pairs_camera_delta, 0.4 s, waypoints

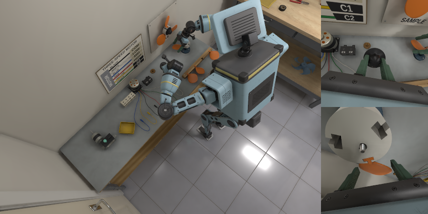R 137 -510 1659, -45 51 74, 33 86 -39, 87. L 31 -305 1456, -34 -19 92, 82 -53 19, 32. Base. Camera 1406, -3 -39 -92

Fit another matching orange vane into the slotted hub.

R: position x=+8 y=-12 z=-34 rotation rx=+0.4 ry=+0.2 rz=-2.5 | L: position x=+0 y=+0 z=+0 grip=-32 | base forward=+0 left=+0 turn_left=+0.0
